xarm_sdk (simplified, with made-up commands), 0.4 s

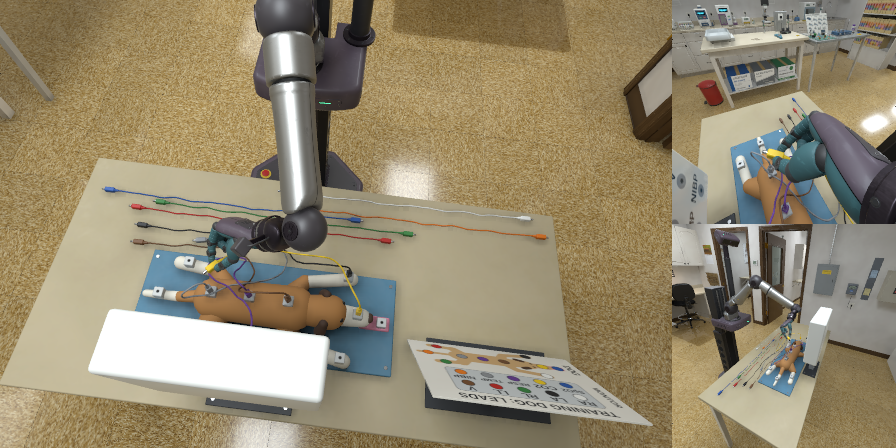R 646 -69 281, 43 -41 -80, -67 -74 1, 0, tips 17 36 124, 16 57 125, 6 45 63, -10 43 56, -22 42 51. Base. Camera 920 159 1079, -44 0 -90, -12 99 5
arm.set_servo_cartesian([645.6, -68.8, 281.1, 179.3, -36.5, -41.7])
arm.set_gripper_position(2)
arm.move_thumb(16.7, 35.6, 124.2)
arm.move_index(16.2, 57.0, 125.2)
arm.move_middle(6.4, 44.8, 62.9)
arm.move_ring(-10.4, 43.0, 56.2)
arm.move_little(-21.7, 41.5, 51.2)
base.move(0.0, 0.0, 0.0)

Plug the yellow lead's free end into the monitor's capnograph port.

arm.set_servo_cartesian([703.3, 9.6, 277.9, 179.7, -36.1, -20.7])
arm.set_gripper_position(0)
arm.move_thumb(17.7, 45.9, 121.1)
arm.move_index(17.2, 48.0, 122.2)
arm.move_middle(6.3, 44.9, 62.9)
arm.move_ring(-10.6, 43.2, 56.0)
arm.move_little(-21.2, 41.3, 51.6)
base.move(0.1, 0.0, 0.0)
